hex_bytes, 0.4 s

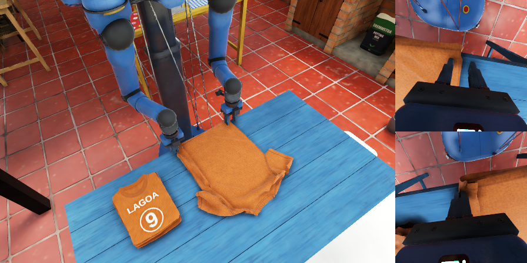R -167 873 581, 0 100 0, 86 0 51, 3. L 106 873 746, 0 100 0, 86 0 51, 37. Base. Camera 1676, -6 79 61, 100 7 0

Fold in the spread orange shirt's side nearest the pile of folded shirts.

800800800800800800FFF7F280781F8008008009B4800800800
